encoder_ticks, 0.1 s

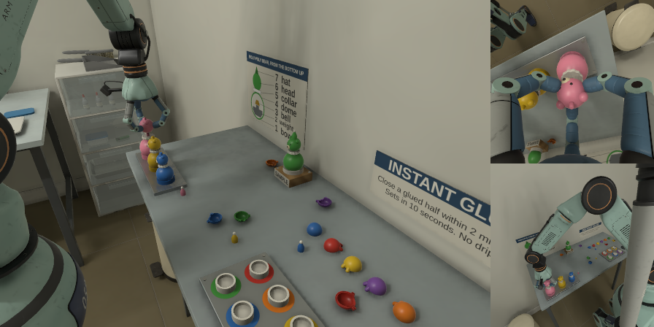R joints -54 29 102 -11 45 26, 275 403 898, 0 -1 -100, 81 58 -1, 32, tips 0 -24 131, 21 12 132, -21 12 131. Torso joints 239. Base. Camera 145 -501 1239, 38 79 -47, 89 -45 -4
1433,2373,3205,1920,2564,2346,32,0,-24,131,21,12,132,-21,12,131,239,0,0,2048

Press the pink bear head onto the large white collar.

1433,2377,3206,1919,2559,2347,17,0,-15,126,7,3,123,-7,4,123,239,0,0,2048
